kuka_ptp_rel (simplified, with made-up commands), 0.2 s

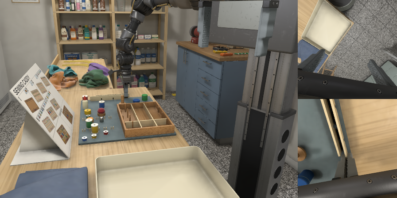R joints 55 88 -120 88 -25 1 -66, 189 -673 32, 0 0 -100, -40 -91 0, 3. L joints 127 27 -119 98 -75 30 156, 538 245 446, 0 0 -100, 0 100 0, 110. Torso joints 877. Base. Camera 928 524 505, -57 -75 -34, -80 60 1

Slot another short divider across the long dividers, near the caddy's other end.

R: PTP_REL {A1 0.48, A2 0.74, A3 0.51, A4 0.64, A5 -0.98, A6 -0.16, A7 -0.35}
R: GRIP(0.0)
